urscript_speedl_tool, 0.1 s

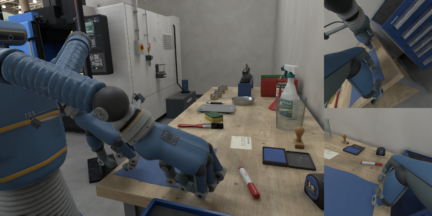R 65 353 525, 17 95 26, 91 -5 -40, 14, tips 29 46 176, 31 103 179, 11 70 119, -18 64 107. L -158 349 646, 14 96 24, -91 3 40, 14, tips 29 -46 176, 31 -103 178, 11 -70 120, -18 -65 107. Camera 368, -2 24 97, 100 7 0

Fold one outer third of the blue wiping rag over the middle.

speedl(in_tool([0.005, 0.000, 0.025, 0.00, 0.00, 0.00]), a=5) # right
rq_move(231) # right
set_thumb([0.000, 0.000, 0.000]) # right
set_index([0.000, 0.000, 0.000]) # right
set_middle([0.000, 0.000, 0.000]) # right
set_ring([0.000, 0.000, 0.000]) # right
speedl(in_tool([0.020, -0.004, 0.020, 0.00, 0.00, 0.00]), a=5) # left
rq_move(231) # left
set_thumb([0.000, 0.000, 0.000]) # left
set_index([0.000, 0.000, 0.000]) # left
set_middle([0.000, 0.000, 0.000]) # left
set_ring([0.000, 0.000, 0.000]) # left
